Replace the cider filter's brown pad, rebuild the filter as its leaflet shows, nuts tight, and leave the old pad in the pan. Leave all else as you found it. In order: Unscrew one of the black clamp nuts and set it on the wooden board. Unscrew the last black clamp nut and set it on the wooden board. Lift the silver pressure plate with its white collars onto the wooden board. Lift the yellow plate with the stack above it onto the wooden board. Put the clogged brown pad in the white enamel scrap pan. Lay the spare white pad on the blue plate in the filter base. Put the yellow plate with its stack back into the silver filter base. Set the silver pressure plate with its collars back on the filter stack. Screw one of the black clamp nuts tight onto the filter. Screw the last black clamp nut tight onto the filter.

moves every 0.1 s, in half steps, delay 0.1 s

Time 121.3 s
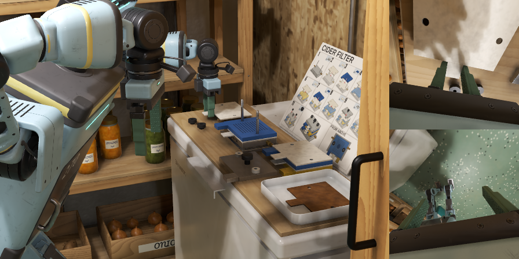C520 R474610538500600500483500402110e411557493 L507675761500600500532500405029e430619757

L507412467
L512414446
L517428426
L523446411
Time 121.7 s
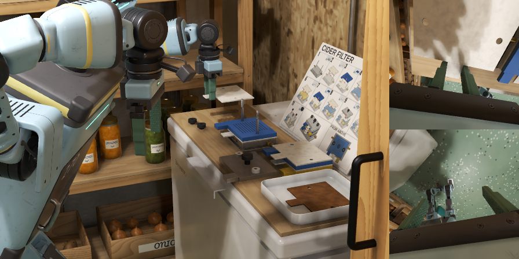C520 R474610538501600500483500402110e411557493 L509658754501600500532500405029e432618757

L525462401
L524470397
L524472395500500500500
L524474395
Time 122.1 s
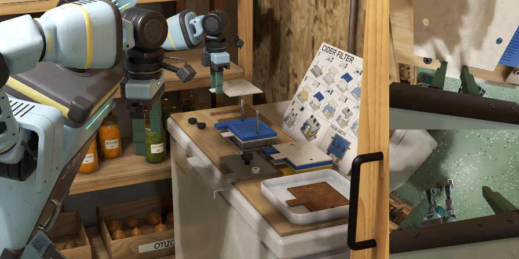C520 R474610538500600500483500402110e411557493 L514648733500600500532500405029e443617755

L524478397e567488477
Re500496500 L523486403e565484476
L519510426
L511532452
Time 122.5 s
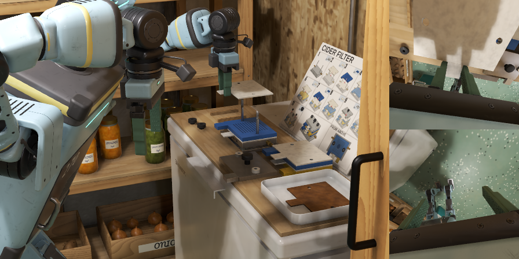C520 R474610538501600500483500402110e411556493 L519643711500600500532500405029e458614751

L504536477
L501530492
L500516500
hold
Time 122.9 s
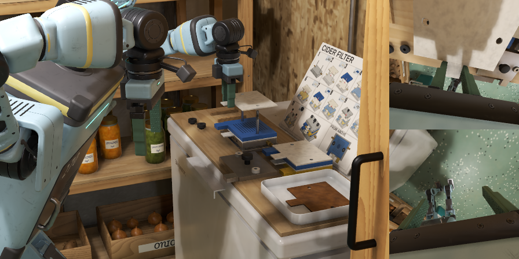C520 R474610538500600500483500402110e411557493 L521650704500600500532500405029e461615749

L500500500
hold
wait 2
L500502500498498502500
L500506500
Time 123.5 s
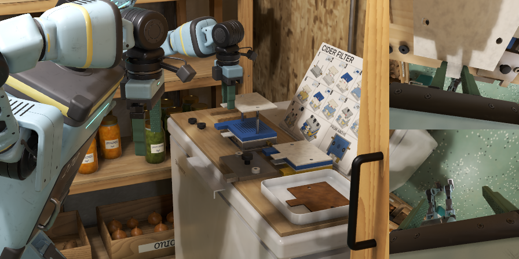C520 R474610538501600500483500402110e411557493 L520651704500600500532500405029e460615749

L500510500500500500500
L500510500
L500510500
L500510500
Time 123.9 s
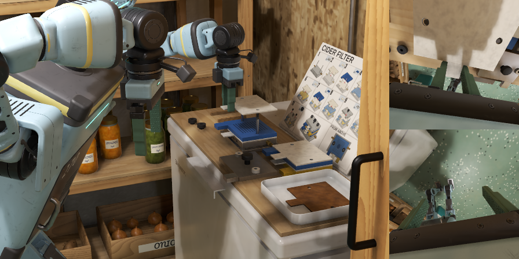C520 R474610538501600500483500402110e411557493 L521653704500600499532500405029e460616749

L500510500
L500510500
L500510500
L500510500
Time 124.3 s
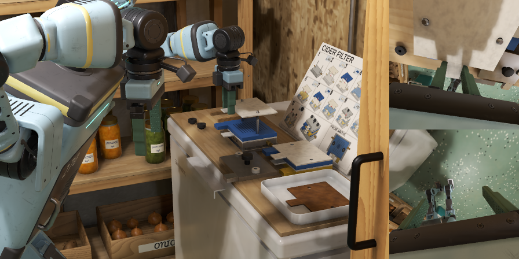C520 R474610538501600500483500402110e411557493 L521655704500600499532500405029e460616750

L500510500
L500510500
L500510500
L500510500
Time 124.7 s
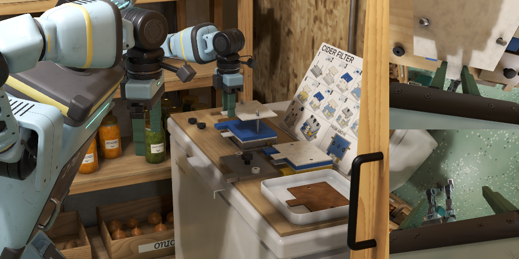C520 R474610538501600500483500402110e411557493 L521657704500600499532500405029e460616750

L500510500
L500510500
L500510500
hold
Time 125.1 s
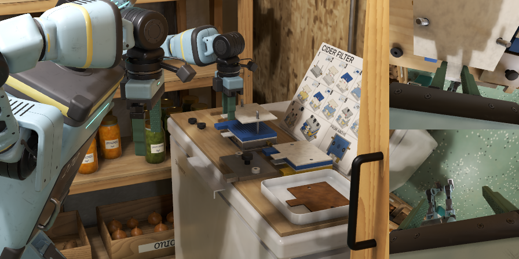C520 R474610538501600500483500402110e411557493 L521659704500600499532500405029e459617750

hold
hold
L500508500
L500520500
L500536500
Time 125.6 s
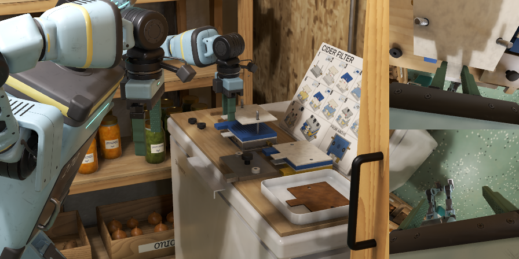C520 R474610538501600500483500402110e411557493 L521660704500600499532500405029e459617750

L500544500
L500536500
L498524500500500500513
hold
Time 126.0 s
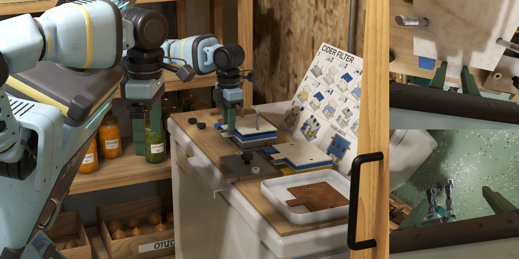C520 R474610538500600500483500402110e411557493 L521668704499600499532500405029e459619750

L500504500
hold
hold
hold
L500488500
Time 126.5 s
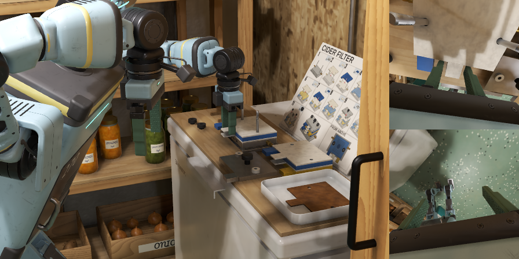C520 R474610538501600500483500402110e411557493 L520670704499600500532500405042e458619750

L502474500500500500504
L505458493
L510450484
L524462462e542488481
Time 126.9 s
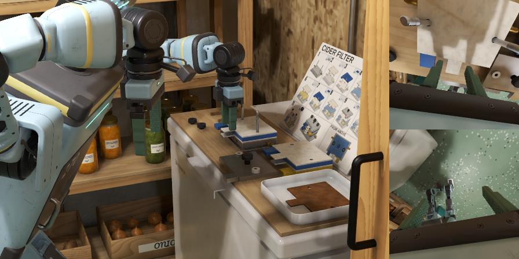C520 R474610538501600500483500402110e411557493 L521665704500600499532500405046e459618750

L539484441e560488468
L551500423
L556510416
L556514416
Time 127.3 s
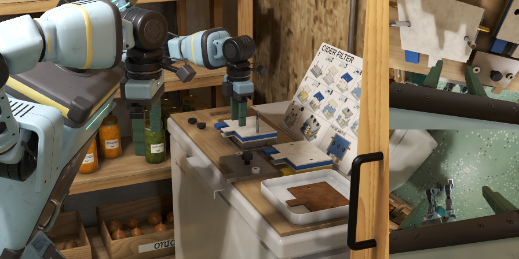C520 R474610538500600500483500402110e411557493 L529660692499600499532500405046e472616743

L556514416
L555514414500500498500
L555514414
L555512414e557498424
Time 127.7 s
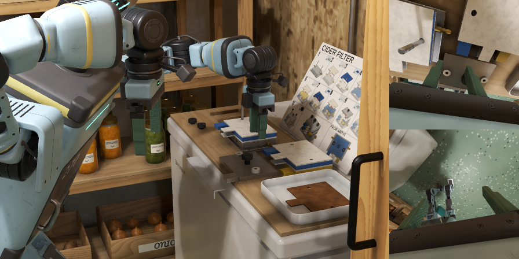C520 R474610538501600500483500402110e411557493 L541663674499600500532500405046e488617729

L554512417e554496419
L551512423502500498500e544498422
L544512432
L533506452
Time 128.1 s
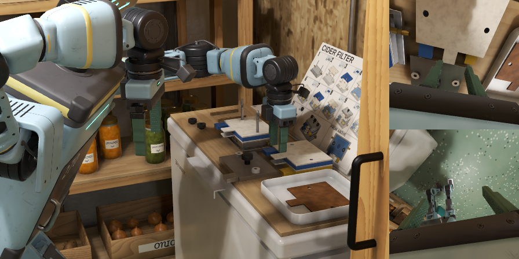C520 R474610538500600500483500402110e411557493 L552666656499600500532500405046e500617712

L518504473
L508502489
hold
hold
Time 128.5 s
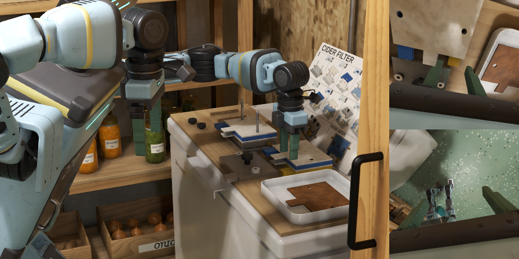C520 R474610538500600500483500402110e411557493 L557667648500600500532500405046e503617704

hold
L500512500500500500496
L500528500
L500546500500502500500
L500556498
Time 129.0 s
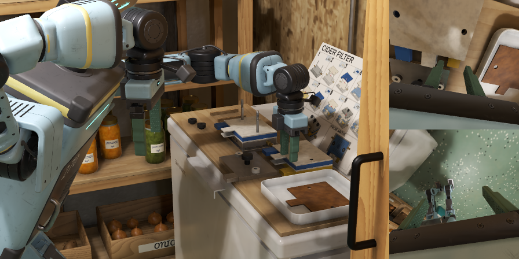C520 R474610538501600500483500402110e411557493 L557670648500600500532500405042e503619704

L500548500
L500532500
L500516500
hold
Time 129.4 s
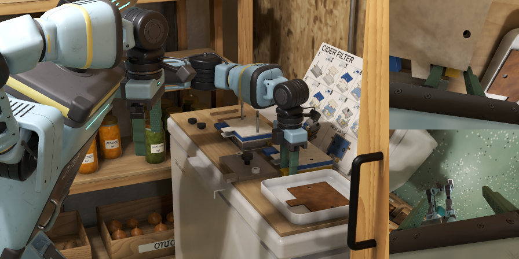C520 R474610538500600500483500402110e411557493 L557680648500600500531500405042e503624704

hold
L500498500500500500460
L500498500500500500460
L500500500500500500465
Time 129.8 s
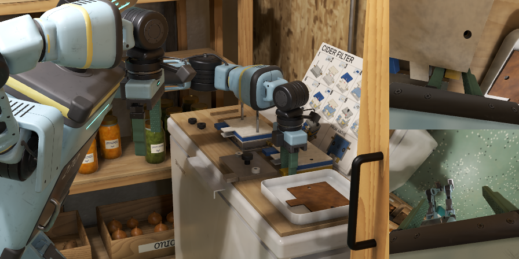C520 R474610538501600500483500402110e411557493 L557680648500600500531500405030e503624704

hold
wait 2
L500488500
L500472500
L498442502e501468504
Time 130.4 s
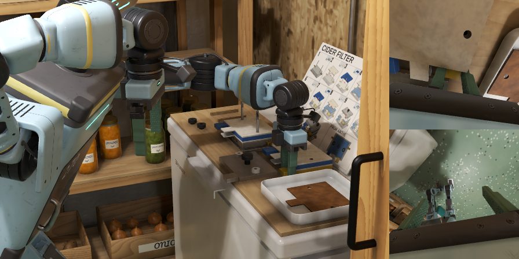C520 R474610538500600500483500402110e411557493 L557679648500600500532500405029e503624704

L495418505e497456507
L488404516e492454515
L480402529e488458526
L467416548e477466546
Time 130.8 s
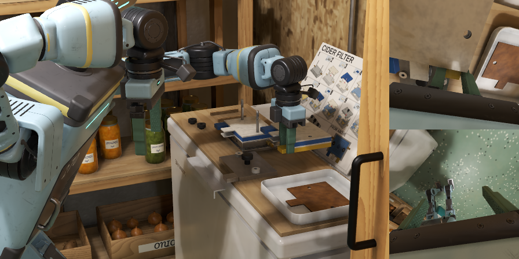C520 R474610538501600500483500402110e411557493 L555662651500600500532500405029e502616706

L455426562e469472560
L445444573e459482571
L440462580e449490577
L438472585e440494580
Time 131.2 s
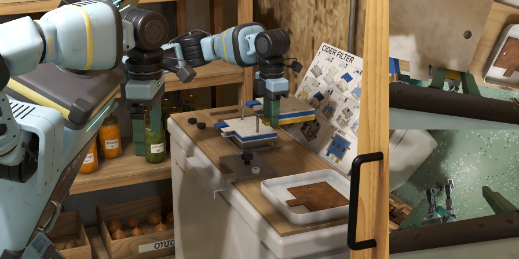C520 R474610538500600500483500402110e411558493 L545648664500600499532499405029e496611718

L436480585e437500577
L434484585e432504571
L438486583
L452504566
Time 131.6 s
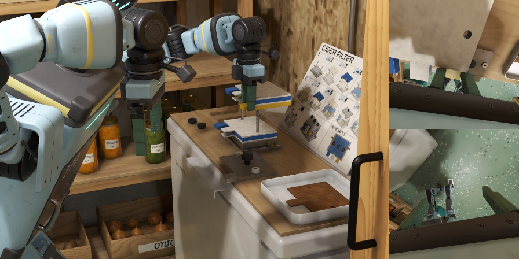C520 R474610538500600500483500402110e411557493 L532643682500600499532499405029e482610735

L467524546
L483530523
L493524509
L498512502
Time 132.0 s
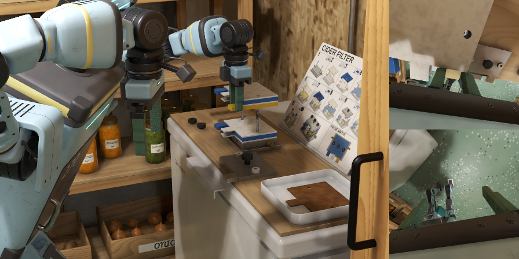C520 R474610538500600500483500402110e411557493 L525648691500600499531499405029e472613743

hold
L500498500
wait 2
L500498500504498499500
L498500498
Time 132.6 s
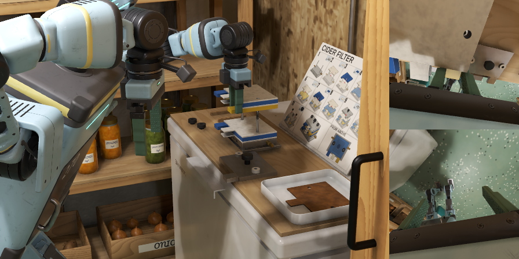C520 R474610538500600500483500402110e411557493 L525649691500600500532500405029e471614743

L498504498502500500500
L500506500
L500508502
L500508500
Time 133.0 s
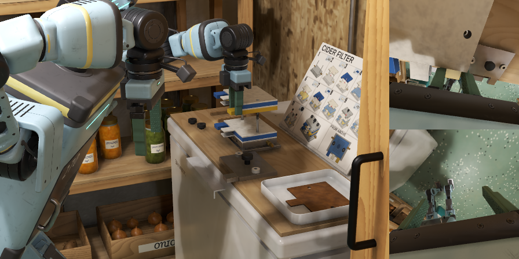C520 R474610538500600500483500402110e411557493 L525651691499600500532500405029e471614743

L500508500
L500508500
L500508500
L500506500
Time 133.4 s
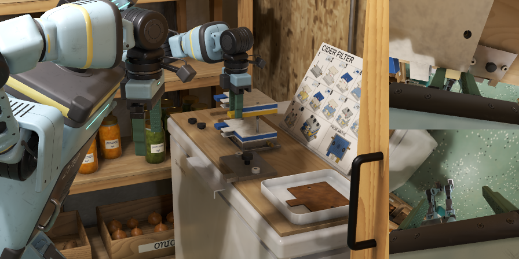C520 R474610538500600500483500402110e411557493 L525653691499600500532500405029e471615743

L500506500
L500508502
L500508502
L500508500
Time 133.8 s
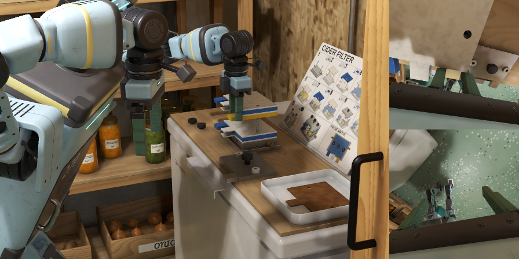C520 R474610538500600500483500402110e411557493 L525655691499600500532500405029e471615744

L500506500
L500506500
L500508500
L500508500
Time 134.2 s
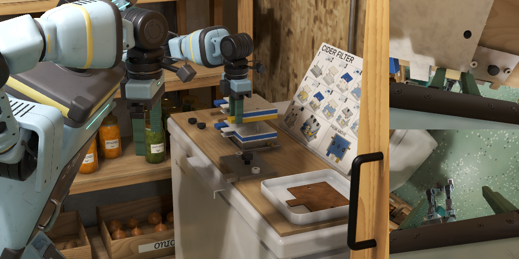C520 R474610538500600500483500402110e411557493 L525657691499600500532500405029e471616744

hold
hold
hold
L498506500
L498516500
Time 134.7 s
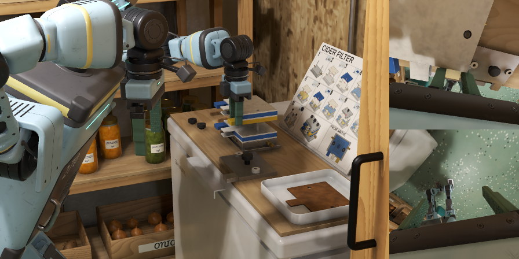C520 R474610538500600500483500402110e411557493 L525658691499600500532500405029e470616744

L500530500
L500536500
L500532500
L500522500500500500513
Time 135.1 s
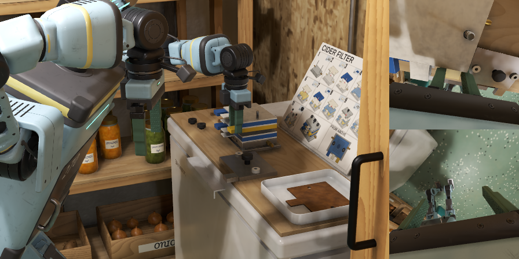C520 R474610538500600500483500402110e411557493 L525666691499600500532500405029e470618744

L500510500
hold
hold
hold
hold
